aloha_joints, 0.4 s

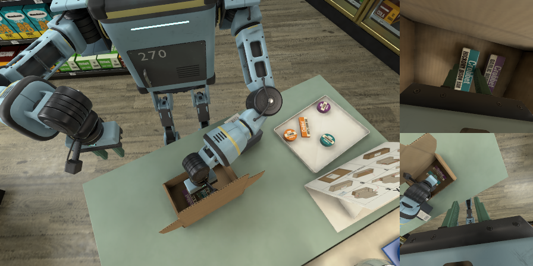R joints 101 36 -73 101 -84 107 -114, 442 -169 1158, 0 1 -100, 0 -100 -1, 35. L joints 66 13 -83 73 -131 80 -95, 492 58 807, 16 7 -98, 38 -93 0, 35. Torso joints 511. Base. Camera 709 73 1703, -47 0 -88, 12 99 -7
[1.159, 0.218, -1.447, 1.278, -2.286, 1.390, -1.652, 0.32, 1.768, 0.631, -1.279, 1.763, -1.473, 1.867, -1.990, 0.32, 0.511, 0.000, 0.000, 0.000]

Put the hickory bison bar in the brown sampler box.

[1.155, 0.214, -1.451, 1.264, -2.286, 1.378, -1.664, 0.29, 1.768, 0.631, -1.279, 1.763, -1.473, 1.866, -1.990, 0.32, 0.511, 0.000, 0.000, 0.000]
